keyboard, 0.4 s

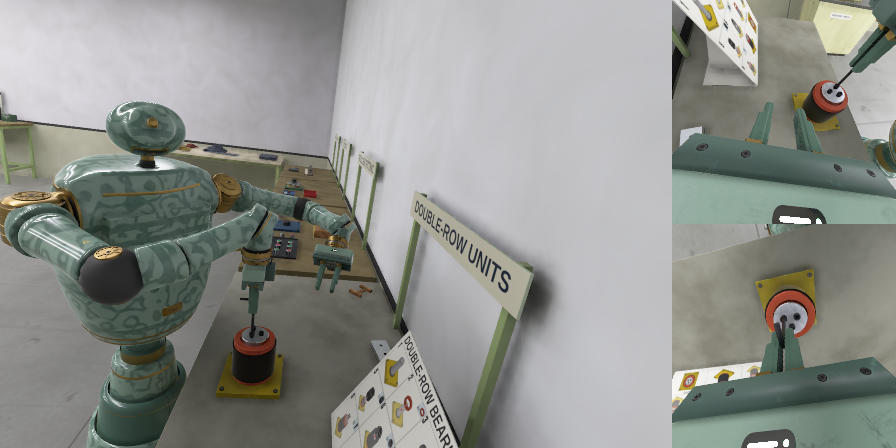R -142 453 727, 0 100 -1, -11 1 99, 5. L 26 443 850, -15 57 -80, -98 1 20, 30. Base. Camera 667, 4 29 96, 99 -13 0

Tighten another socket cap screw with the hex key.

R> r1 e45 l1 x5
